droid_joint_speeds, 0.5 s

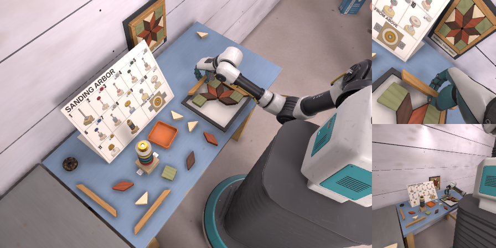R joints 14 9 98 2 -75 12, 518 -303 66, 0 0 -100, 98 -20 0, 16, tips 15 31 124, 23 62 126, 6 63 125, -10 42 58, -22 42 52. Torso joints 390. Base. Camera 270 437 1051, 19 -44 -88, -90 -44 3

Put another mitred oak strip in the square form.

[-0.02, -0.08, -0.02, -0.07, 0.04, -0.01, 0.99, 0.000, 0.000, 0.000, 0.000, 0.000, 0.000, 0.000, 0.000, 0.000, 0.000, 0.000, 0.000, 0.000, 0.000, 0.000, 0.000, 0.000, 0.000, 0.000]
